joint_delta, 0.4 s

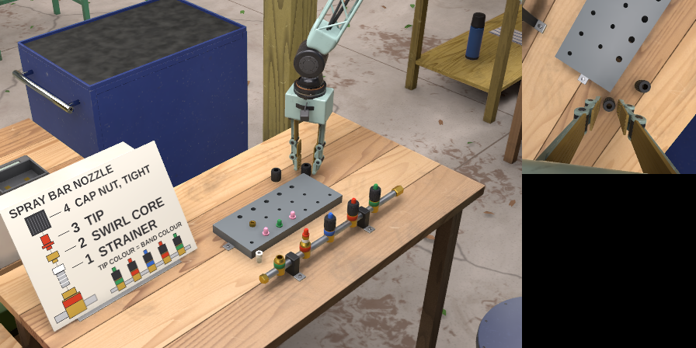R joints 10 56 99 0 25 -81, 822 -142 41, 0 0 -100, 95 -32 0, 42. Torso joints 249. Base. Camera 890 1667 1248, 3 -82 -57, -100 -4 0

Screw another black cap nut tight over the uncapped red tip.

R500501501500497500478 B500500500
